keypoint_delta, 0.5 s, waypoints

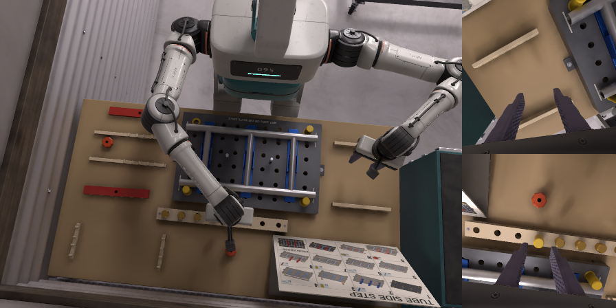R -11 1168 81, 0 100 0, -99 0 10, 43. L 417 1159 255, -1 100 0, -91 -1 42, 56. Base. Camera 2110, -1 97 24, 100 1 0

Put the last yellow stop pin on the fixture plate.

R500549500 L499500501501500498501500499 B500500500
